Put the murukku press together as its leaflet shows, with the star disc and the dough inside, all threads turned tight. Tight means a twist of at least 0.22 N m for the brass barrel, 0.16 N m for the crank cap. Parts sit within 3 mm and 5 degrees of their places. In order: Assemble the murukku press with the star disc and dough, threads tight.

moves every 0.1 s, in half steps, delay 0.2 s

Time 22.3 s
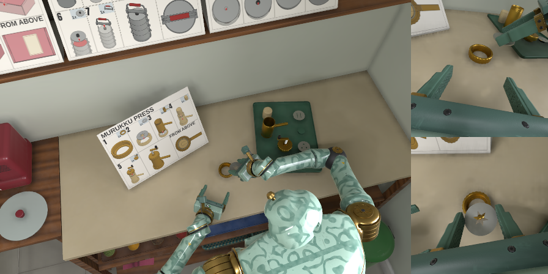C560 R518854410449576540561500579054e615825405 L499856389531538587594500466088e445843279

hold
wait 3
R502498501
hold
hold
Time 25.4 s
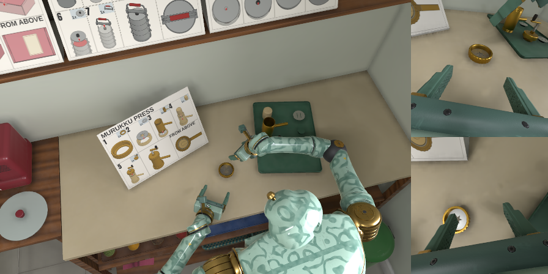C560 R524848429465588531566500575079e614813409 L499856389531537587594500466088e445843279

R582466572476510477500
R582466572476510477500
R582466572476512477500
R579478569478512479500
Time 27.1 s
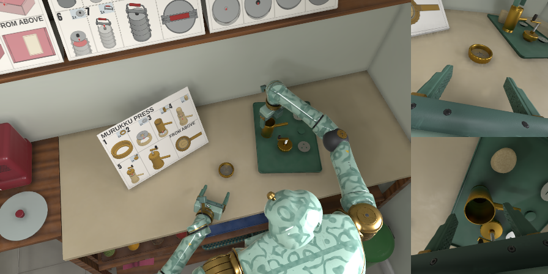C560 R559844462500600500577500563079e611797411 L499856389531538587594500466088e445843279

hold
R502500500
hold
hold
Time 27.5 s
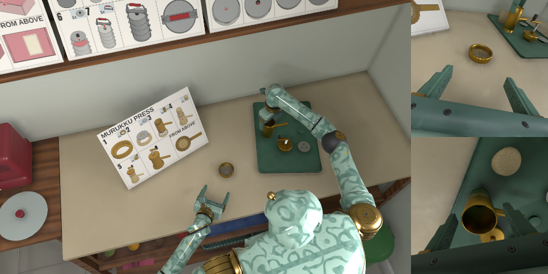C560 R559849462500600500577500563079e610800411 L499856389531538587594500466088e445843279

hold
R500498498500500500464
hold
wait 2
R500486498500498500500
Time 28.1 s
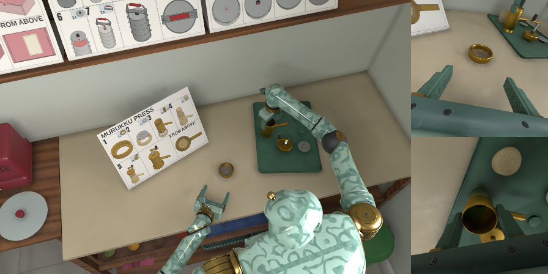C560 R559849462500600500577500563054e610800411 L499856389531538587594500466088e445843279

R497464495500494500500
R480448478500482502500
R455446451500460502500
R433460430500442500500
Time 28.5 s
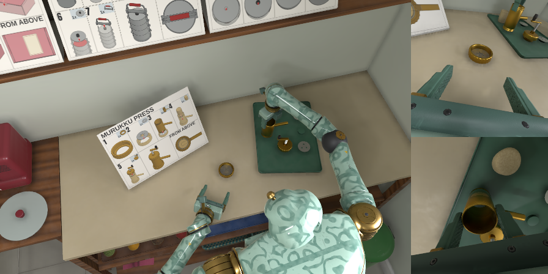C560 R558846462500600500576500565055e610798411 L499856389531538587594500466088e445843279

R422476418500432498500
R419490413500428498500
R417494413500426500500
R417494413500424500500
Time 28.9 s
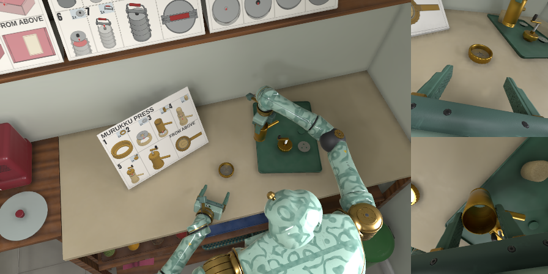C560 R546838449500600500548500588055e607796411 L499856389531538587594500466088e445843279

R419496413500426500500
R421498414500428500500
R424500418500432500500
R436504433500444500500
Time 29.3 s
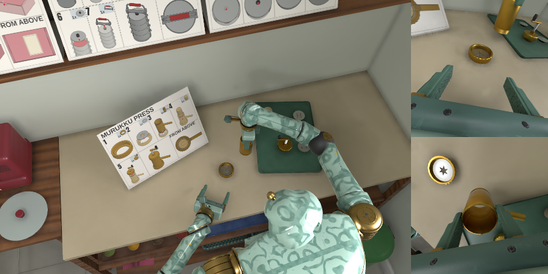C560 R527838429500600500488500599055e593799408 L499856389531538587594500466088e445843279

R455510453500460500500
R477512473500478500500
hold
R499498496500498502500
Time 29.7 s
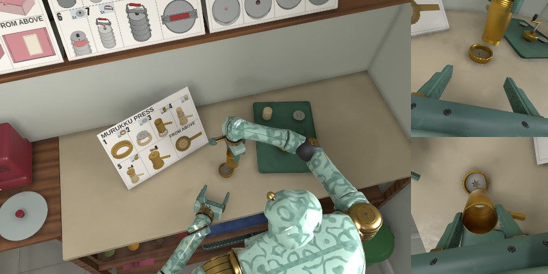C560 R515840417500600500453501588055e584802404 L499856389531538587594500466088e445843279

hold
hold
R486508493
R474518488
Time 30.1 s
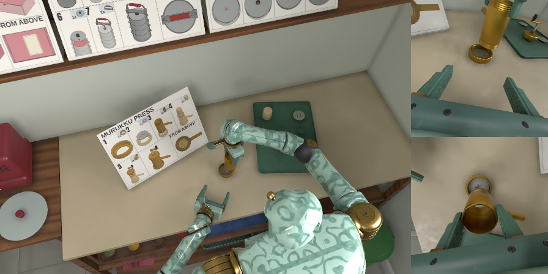C560 R515840416499600500451500587055e584803404 L499856389531538587594500466088e445843279

R476522487501500498500
R488518493
R497516497
R502514500
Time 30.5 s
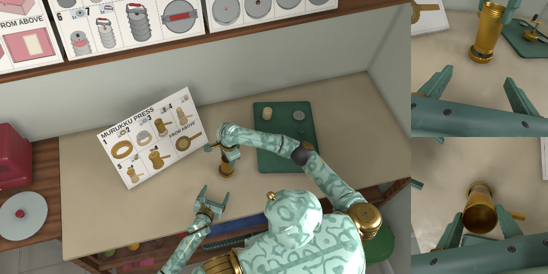C560 R510844414501600500452500587055e580805401 L499856389531538587594500466088e445843279

R502510500
R502508500
hold
R502508500
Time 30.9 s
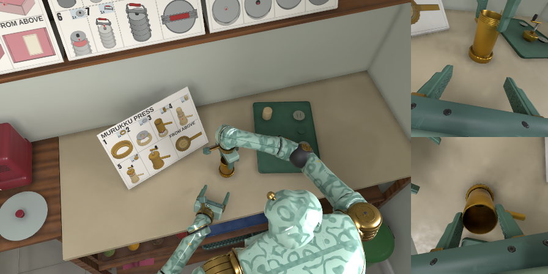C560 R510847414500600500452500587055e580807401 L499856389531538587594500466088e445843279

hold
hold
R502508500500546502500
R502508500500590502500
R501508498500608500500
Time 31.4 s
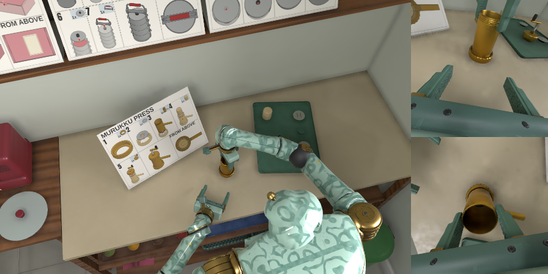C560 R510847414500600500454500589055e580806401 L499856389531538587594500466088e445843279

R500506498500610500500
R499506496500610500500
R499506496498612500500
R499506496498610500500
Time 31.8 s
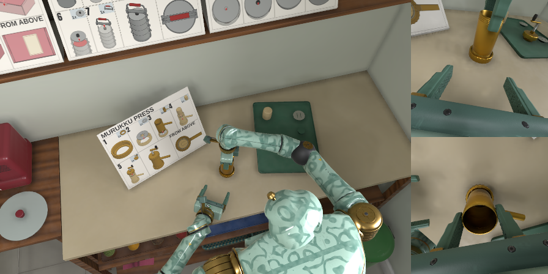C560 R510847414499600500530500595055e582801403 L499856389531538587594500466088e445843279

R499506496498610500500
R499506496498612500500
R499506496496610501500
R499506496497610503500
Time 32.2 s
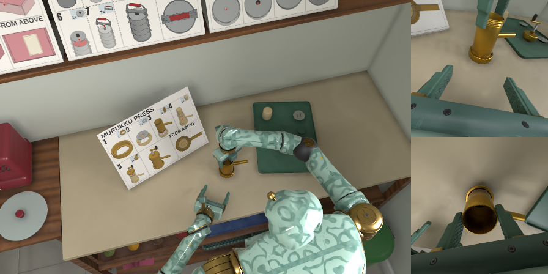C560 R510847414500600501590499545055e582796404 L499856389531537587594500466088e445843279

R497506497497610503500
R497504497499610502500e498472500
R498504499499610502500
R500504498499610502500
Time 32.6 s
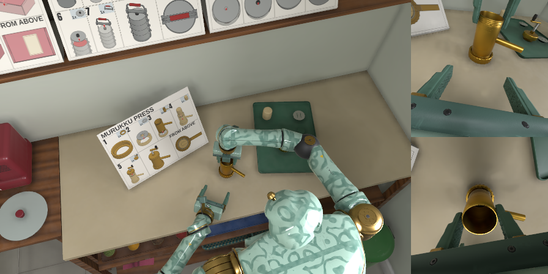C560 R511847414501600500597500476055e582792404 L499856389531537587594500466088e445843279

R500504498500610502500
R498504500500610502500
R498504500498610500500e492470494
R498504500498610500500
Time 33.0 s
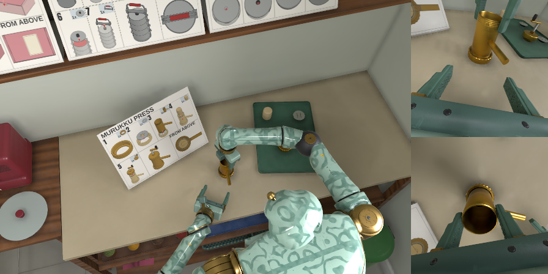C560 R510848414500600500541500409055e582785404 L499856389531537587594500466088e445843279

R500504500500610500500
R502504501500610502500
R500502502499610502500
R500502502498610500500e493470487
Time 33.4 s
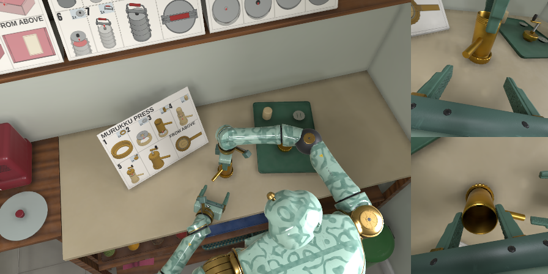C560 R510848414500600500463500407055e581779402 L499856389531537587594500466088e445843279

R502502500498610500500
R502502500499608502500e495484495
R502502500499608502500e500500502
R502504500499608502500
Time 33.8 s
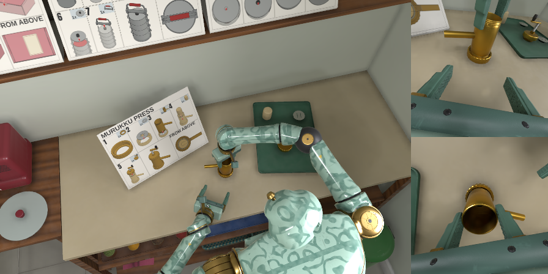C560 R510848414500600500407500463055e579773400 L499856389531537587594500466088e445843279

R502504500499610502500e498498500
R502504500500610500500
R501504498498602500500
R501504498500564502500
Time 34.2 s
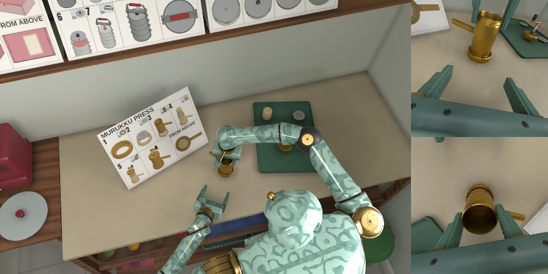C560 R510848414500600500405500531055e579773399 L499856389531537587594500466088e445843279

R502502500500524502500
hold
hold
R501502498502498500524
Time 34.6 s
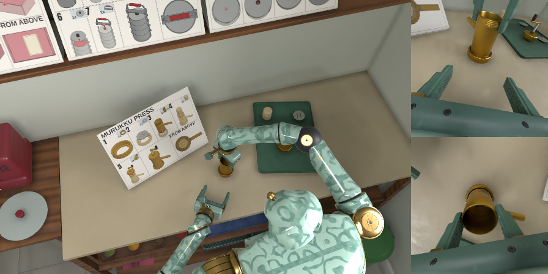C560 R510848414500600500431500573055e578770398 L499856389531537587594500466088e445843279

R501500498502492500500
R502500500500454500500
R500498500500414500500
R500500500502394500500
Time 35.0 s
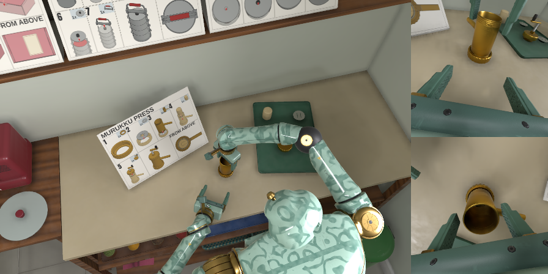C560 R510848414500600500427500569079e578771399 L499856389531538587594500466088e445843279

R500500500502390500500
R502498500502392500500
R502498500502392500500
R502500500501390498500
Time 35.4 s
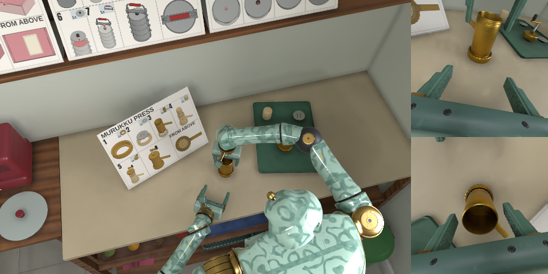C560 R510848414500600500400500500079e581778402 L499856389531538587594500466088e445843279

R502502500501390498500e503524505
R500500498502392500500
R500500500502392500500
R502500500501390498500
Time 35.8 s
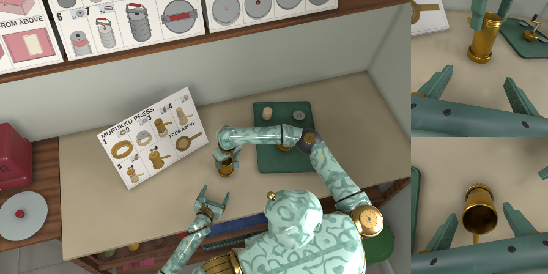C560 R510848414500600500430500428079e582783403 L499856389531538587594500466088e445843279

R502500500501390498500
R500500498502392500500
R500500498500392500500
R502500500502390500500
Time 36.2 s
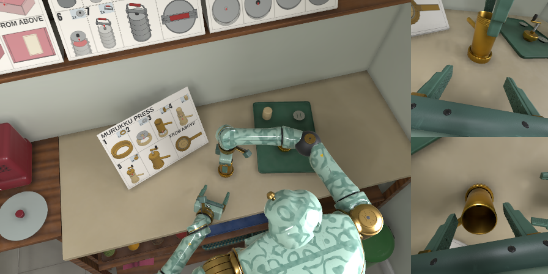C560 R510848414500600500503500400079e582790404 L499856389531538587594500466088e445843279

R502500500502390500500
R502500500502392500500
R500500500502392500500
R500500498501390498500
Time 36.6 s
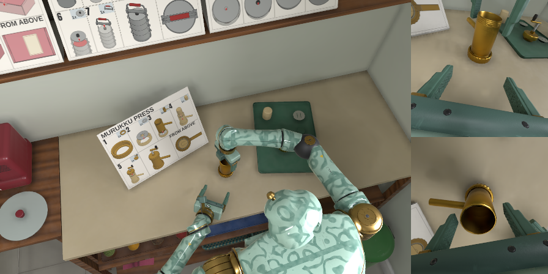C560 R510848414500600500574500432079e582796404 L499856389531538587594500466088e445843279

R501500498501390498500
R501500498502390500500
R500500500500392500500
R500500500502392500500
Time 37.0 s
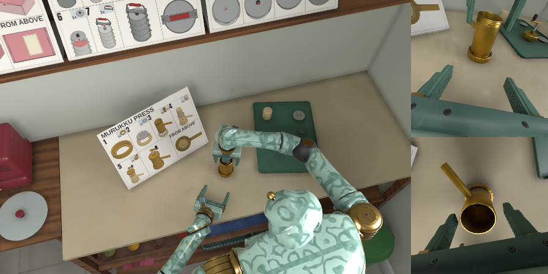C560 R510848414500600500600500505079e582801403 L499856389531538587594500466088e445843279

R500500498502392500500
R501500498500390500500
R502500500500390500500
R500500500502390500500
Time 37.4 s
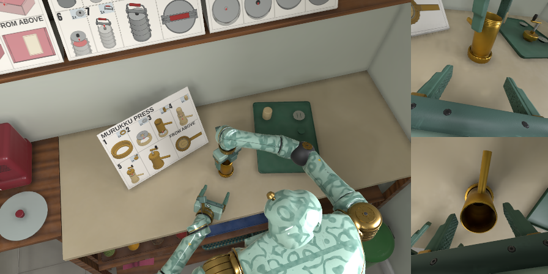C560 R510848414500600500566500575079e580806402 L499856389531538587594500466088e445843279

R500500500502398500500
R500500500500436500500
R501500498500476500500
hold
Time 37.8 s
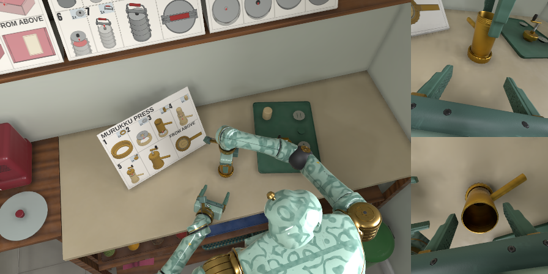C560 R510848414500600500504500600079e579810400 L499856389531538587594500466088e445843279

hold
R499498502500502500464
R497500503
R497502503500508500500
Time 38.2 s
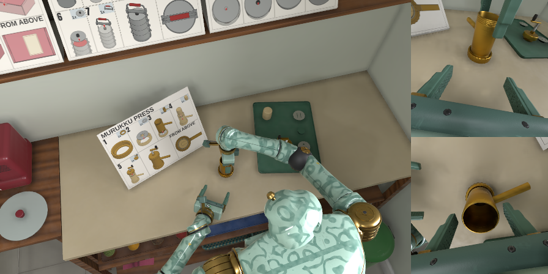C560 R510848414500600500493500600079e579810400 L499856389531537587594500466088e445843279

R498506500500520500500
R500506500500548500500
R500508500500576500500
R500508500500596500500
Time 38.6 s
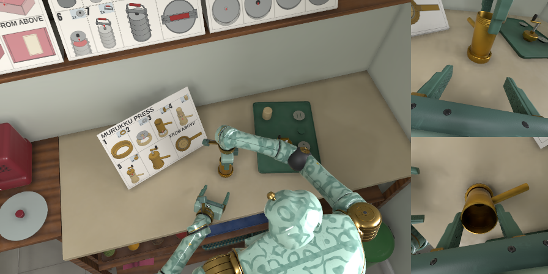C560 R510848414500600500504500600054e579809400 L499856389531537587594500466088e445843279

R500508500498606500500
R500508502498610500500
R500508502499610502500
R500508502499610502500
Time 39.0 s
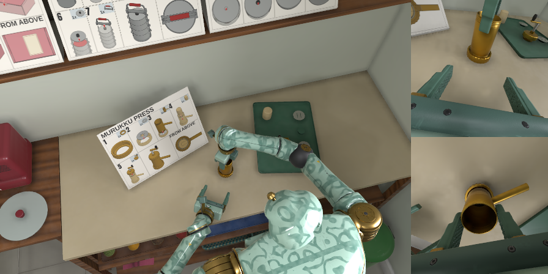C560 R510848414500600500560499580054e579806401 L499856389531537587594500466088e445843279

R500508502499610502500
R502508500500610502500
R502508500500612502500
R502508500499610502500
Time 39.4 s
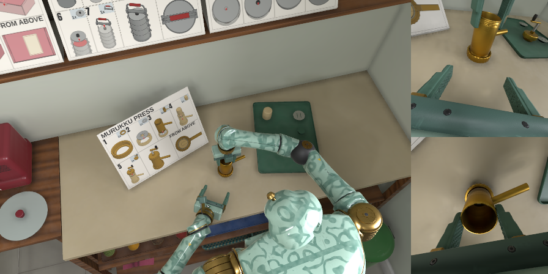C560 R509848414500600500600500504054e581800403 L499856389531537587594500466088e445843279

R502508500498610500500
R502508500498610500500
R502508500498610500500
R502508500499612502500
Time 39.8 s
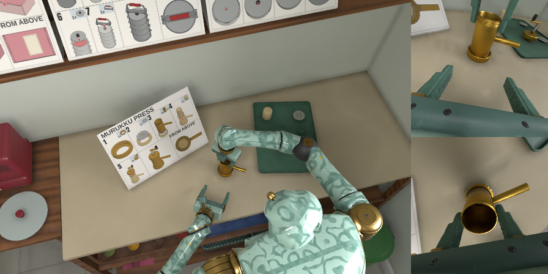C560 R509849414500600500573500431054e581795403 L499856389531537587594500466088e445843279

R502508500500612500500
R501508498498610500500
R501508498498610500500
R501506498499610502500
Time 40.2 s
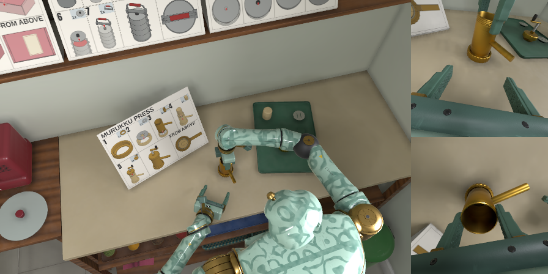C560 R510849415500600500501500400054e581790403 L499856389531537587594500466088e445843279

R501506498500610502500
R501506498498610500500
R500506498498610500500
R499506496499610502500
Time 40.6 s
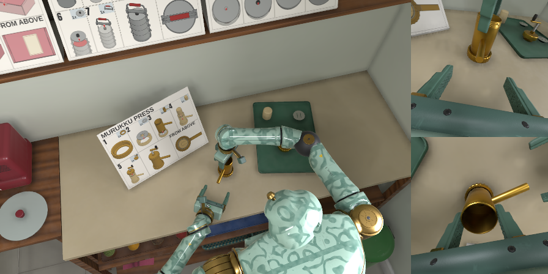C560 R510849415500600500436500423054e581786403 L499856389531537587594500466088e445843279

R499506496500610502500e496470493
R499506496500610502500
R500506498500610502500
R500506498500610502500
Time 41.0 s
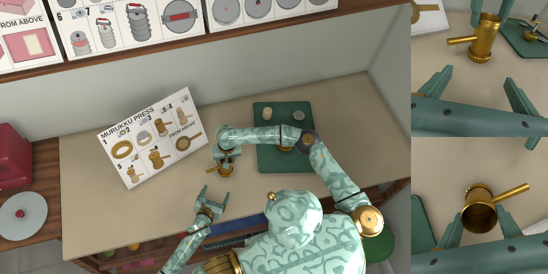C560 R510849415501600500400501502054e579779401 L499856389531537587594500466088e445843279

R500506498500602502500
R500504498500566502500
R498504499500526502500
hold
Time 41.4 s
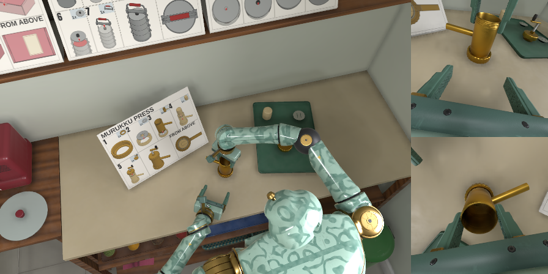C560 R510849414501600500427501569054e578774399 L499856389531537587594500466088e445843279

hold
R500500498501500504524 L507504519
R500498498501494504500 L514512542
R500498500502460501500 L522518563
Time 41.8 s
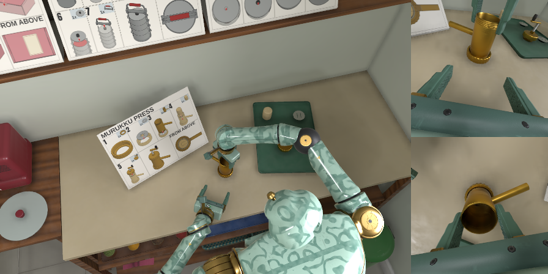C560 R510849414501600499431501572054e578774399 L499856389531537587594500466088e445843279

R500498500502424500500e501514506 L527520574
R500500500502404500500 L527518578
R502500500500400500500 L527518574
R502500500500400500500 L521516561e534522555
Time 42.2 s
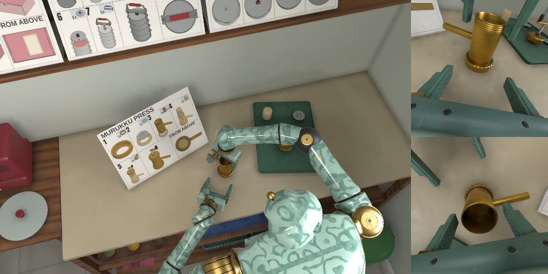C560 R510849414500600500409500542078e579776401 L504860403531537587594500466088e452852295

R502500500502400500500 L518514549
R500500500502402500500 L514512540
R500500500501402498500 L511510534
R500500500501402498500 L507508519
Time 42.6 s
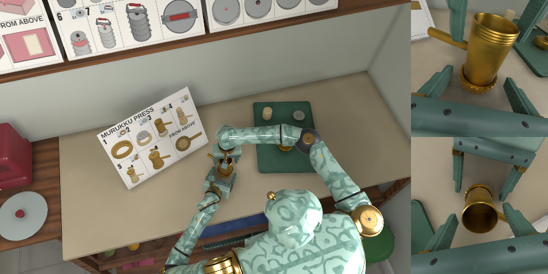C560 R510849414500600500404500471078e581782403 L508863415531538587594500466088e458855305

R501500498502400500500 L503502505
R501500498502400500500
R502498500502406500500
R500500500500442500500
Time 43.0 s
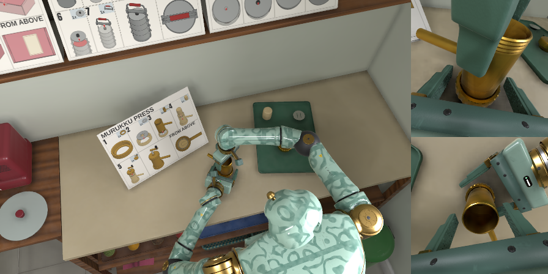C560 R510849414500600500448500415078e582788404 L509864419531538587594500466088e459856307

R500500500500478500500
hold
hold
hold
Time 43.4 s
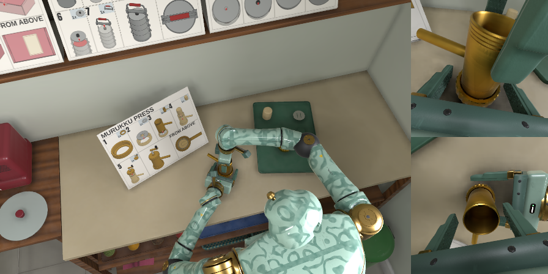C560 R510849415500600500481500402078e582790404 L509864419531538587594500467088e459856307

hold
R499500496500500500464 L500500498500500500468
R499500494 L499502496
hold
R501500496500506500500
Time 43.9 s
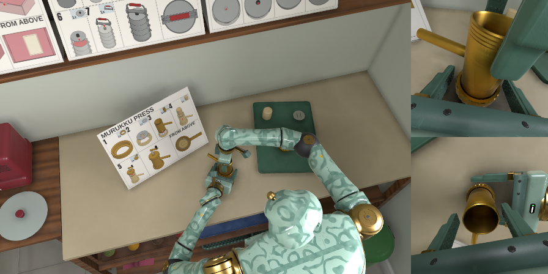C560 R509849414500600500481500402055e581790404 L509864419531538587594500466068e459856307

R501500498500530500500
R500500498498554500500e498480499
R500500498498562500500
R500500498498558500500
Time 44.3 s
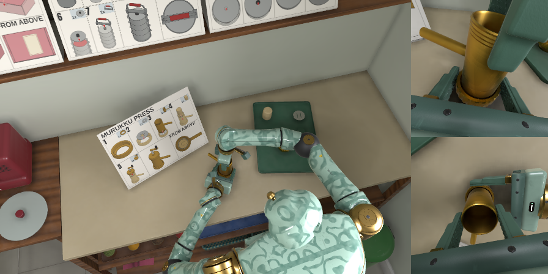C560 R509849414500600501472500404055e581789404 L509864419531537587594500466068e459856307

R500500498498556500500
R500500498498554500500
R500500498498554500500
R500500498499554502500
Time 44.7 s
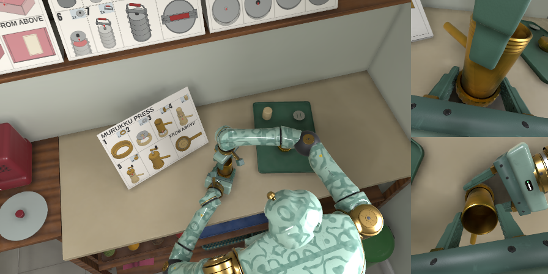C560 R510849414500600501434501425055e581785403 L509864419531537587594500467068e459856307

R500500498499554502500
R500500498499554502500
R500500498499554502500
R500498498499554502500
